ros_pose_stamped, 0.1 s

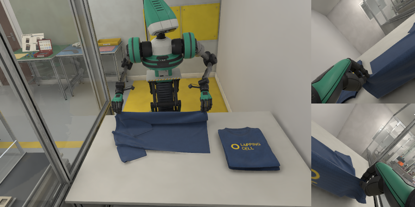R 307 -343 133, 41 -3 -91, 91 -10 41, 0, tips 15 46 121, 16 60 125, 4 56 125, -12 52 121, -28 54 109. L 361 262 129, 40 -3 -92, -91 9 -40, 0, tips 17 -49 121, 29 -53 125, 4 -55 126, -12 -48 122, -27 -50 110. Base. Camera 1578 -23 977, -85 -4 -53, 1 100 -8
right_pose: {position: {x: 0.3067, y: -0.3428, z: 0.1328}, orientation: {x: 0.726, y: 0.655, z: 0.147, w: 0.150}}
right_gripper: {position: 0.0000}
right_thumb: {thumb_x: 0.0154, thumb_y: 0.0463, thumb_z: 0.1212}
right_index: {index_x: 0.0162, index_y: 0.0602, index_z: 0.1251}
right_middle: {middle_x: 0.0040, middle_y: 0.0565, middle_z: 0.1251}
right_ring: {ring_x: -0.0122, ring_y: 0.0519, ring_z: 0.1212}
right_little: {little_x: -0.0281, little_y: 0.0544, little_z: 0.1093}
left_pose: {position: {x: 0.3611, y: 0.2620, z: 0.1288}, orientation: {x: -0.659, y: 0.723, z: -0.149, w: 0.142}}
left_gripper: {position: 0.0000}
left_thumb: {thumb_x: 0.0167, thumb_y: -0.0494, thumb_z: 0.1210}
left_index: {index_x: 0.0291, index_y: -0.0526, index_z: 0.1251}
left_middle: {middle_x: 0.0044, middle_y: -0.0547, middle_z: 0.1256}
left_ring: {ring_x: -0.0121, ring_y: -0.0484, ring_z: 0.1216}
left_little: {little_x: -0.0272, little_y: -0.0504, little_z: 0.1096}
base: {forward: 0.0000, left: 0.0000, turn_left: 0.000}

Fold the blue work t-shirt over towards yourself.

right_pose: {position: {x: 0.2864, y: -0.3409, z: 0.1124}, orientation: {x: 0.728, y: 0.656, z: 0.141, w: 0.142}}
right_thumb: {thumb_x: 0.0198, thumb_y: 0.0724, thumb_z: 0.1059}
right_index: {index_x: 0.0197, index_y: 0.0392, index_z: 0.1165}
right_middle: {middle_x: 0.0044, middle_y: 0.0470, middle_z: 0.1205}
right_ring: {ring_x: -0.0122, ring_y: 0.0518, ring_z: 0.1212}
right_little: {little_x: -0.0280, little_y: 0.0543, little_z: 0.1093}
left_pose: {position: {x: 0.3400, y: 0.2646, z: 0.1084}, orientation: {x: -0.661, y: 0.725, z: -0.140, w: 0.136}}
left_thumb: {thumb_x: 0.0198, thumb_y: -0.0742, thumb_z: 0.1058}
left_index: {index_x: 0.0192, index_y: -0.0361, index_z: 0.1171}
left_middle: {middle_x: 0.0049, middle_y: -0.0433, middle_z: 0.1195}
left_ring: {ring_x: -0.0121, ring_y: -0.0488, ring_z: 0.1216}
left_little: {little_x: -0.0271, little_y: -0.0509, little_z: 0.1096}
base: {forward: 0.0002, left: 0.0000, turn_left: 0.000}
